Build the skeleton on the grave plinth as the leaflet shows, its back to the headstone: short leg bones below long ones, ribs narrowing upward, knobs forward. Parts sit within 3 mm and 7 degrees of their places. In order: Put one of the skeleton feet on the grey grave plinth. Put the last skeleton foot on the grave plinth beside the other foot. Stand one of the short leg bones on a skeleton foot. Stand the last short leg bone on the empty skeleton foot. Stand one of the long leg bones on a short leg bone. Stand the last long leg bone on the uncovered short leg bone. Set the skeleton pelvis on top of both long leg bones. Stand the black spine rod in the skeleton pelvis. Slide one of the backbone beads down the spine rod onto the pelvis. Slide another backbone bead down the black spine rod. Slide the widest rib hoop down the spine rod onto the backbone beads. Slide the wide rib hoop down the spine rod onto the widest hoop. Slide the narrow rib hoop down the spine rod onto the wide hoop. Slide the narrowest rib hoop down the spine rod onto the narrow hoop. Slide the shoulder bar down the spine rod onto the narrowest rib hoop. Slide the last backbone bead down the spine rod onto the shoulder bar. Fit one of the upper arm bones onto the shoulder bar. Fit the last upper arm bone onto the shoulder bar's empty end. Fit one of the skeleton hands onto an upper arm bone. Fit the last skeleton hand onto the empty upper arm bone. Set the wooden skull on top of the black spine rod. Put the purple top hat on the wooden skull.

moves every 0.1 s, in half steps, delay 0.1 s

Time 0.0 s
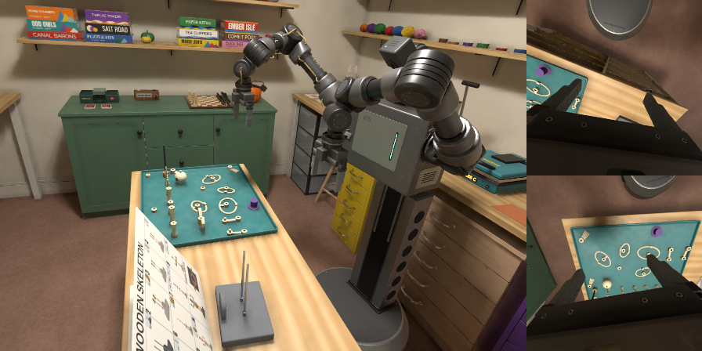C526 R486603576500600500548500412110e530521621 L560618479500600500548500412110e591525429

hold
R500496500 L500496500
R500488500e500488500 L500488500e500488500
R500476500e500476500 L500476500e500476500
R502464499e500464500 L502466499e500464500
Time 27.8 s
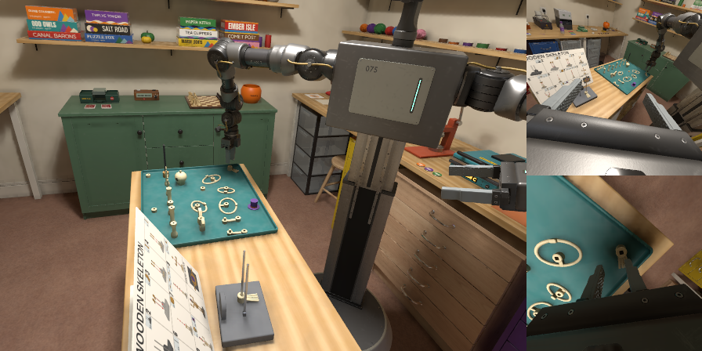C526 R473665609500600500540500592037e465539582 L594564386420528554556500583110e704540392

R501520506
R499510503
hold
hold
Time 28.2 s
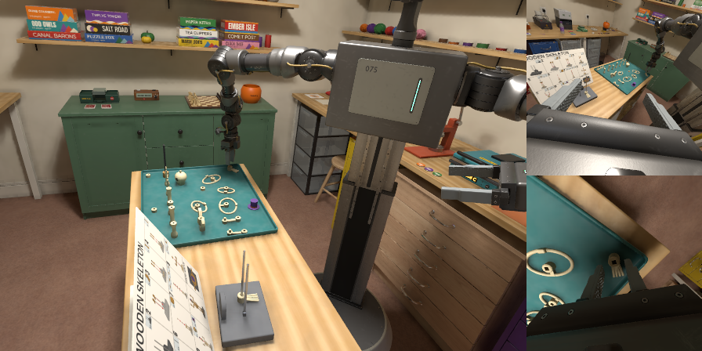C526 R472669612500600499541500591037e465546582 L594564386420528554556500583110e704540392

R500500500
hold
hold
R499518498500502500500
R499536498501504502500
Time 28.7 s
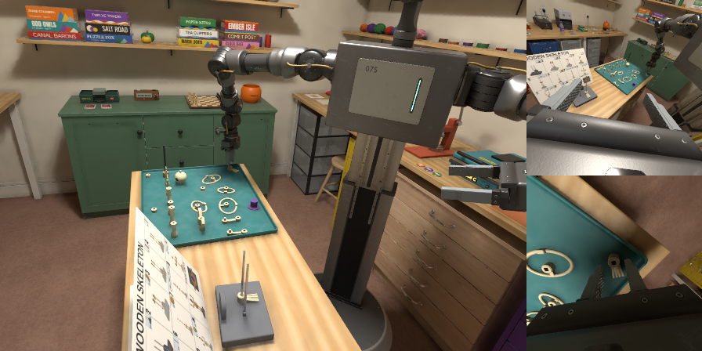C526 R472669613500600500541500591037e465546582 L594564386420528554556500583110e704540392

R501538497
R500528500
R501514502
hold
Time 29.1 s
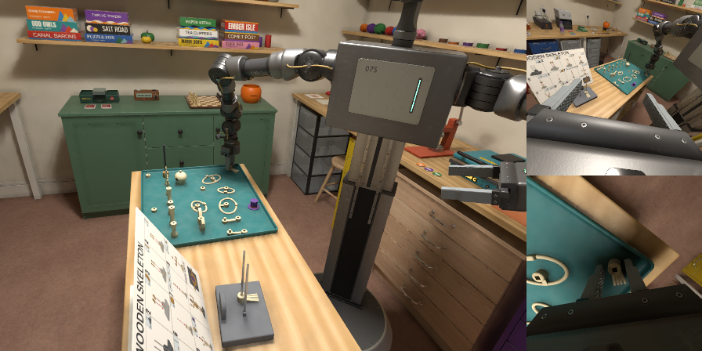C526 R472676612500600500542500591037e466552581 L594564386420528554556500583110e704540392

hold
R502500499500500500475
hold
hold
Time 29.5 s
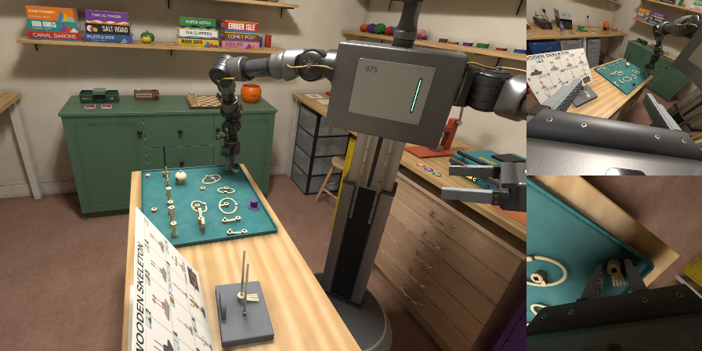C526 R472676612499600500542500591036e466553581 L594564386420528554556500583110e704540392

hold
R500500500
hold
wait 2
R499478498
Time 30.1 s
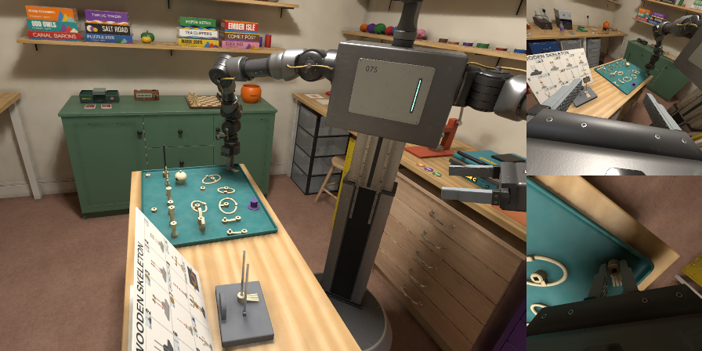C526 R472676612500600500542500591022e466553581 L594564386420528554556500583110e704540392

R497458493
R481452467
R464464435
R452478412
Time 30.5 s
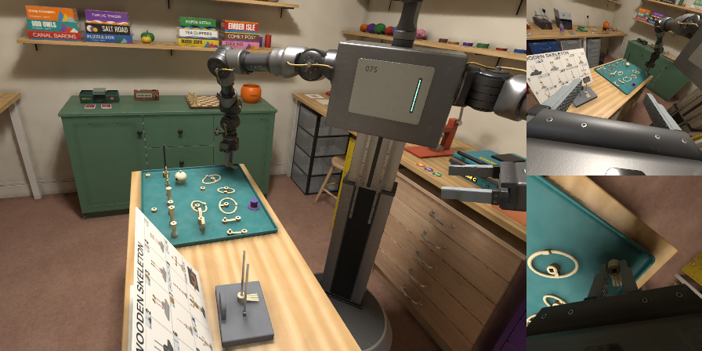C526 R470669608499600500542500591022e465545581 L594564386420528554556500583110e704540392

R446488404
R446494404
R446496406
R446496404
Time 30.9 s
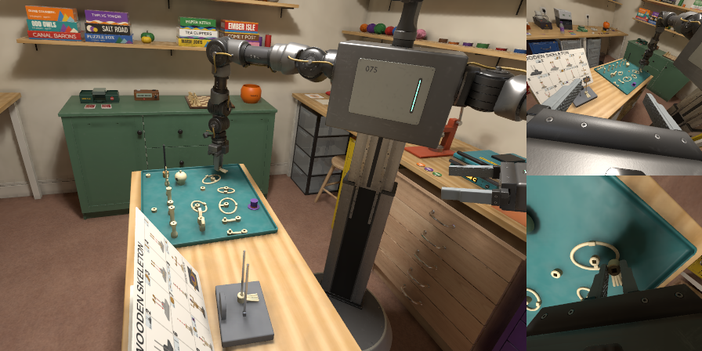C526 R459667588499600500542500591022e464535581 L594564386420528554556500583110e704540392

R446494404
R446494404
R446496404
R446498404
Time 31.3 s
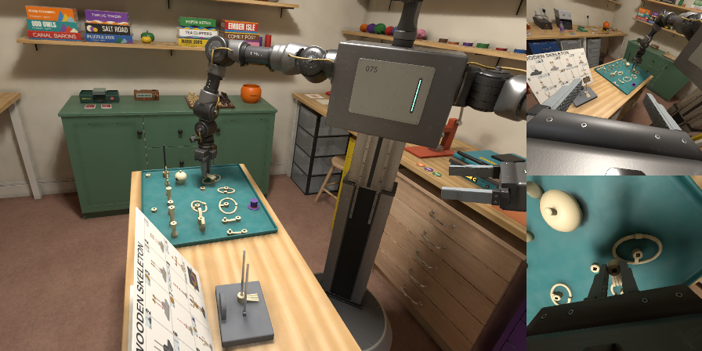C526 R448665568500600500542500591022e463535579 L594564386420528554556500583110e704540392

R447498408
R455508419500498500500
R464518435
R477524460500500500500
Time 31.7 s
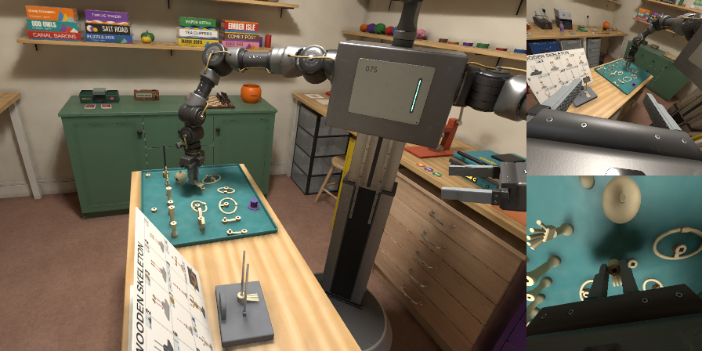C526 R437666550500600500541500591022e461542574 L594564386420528554556500583110e704540392

R489524481
R498516495
R500508500
R500504500
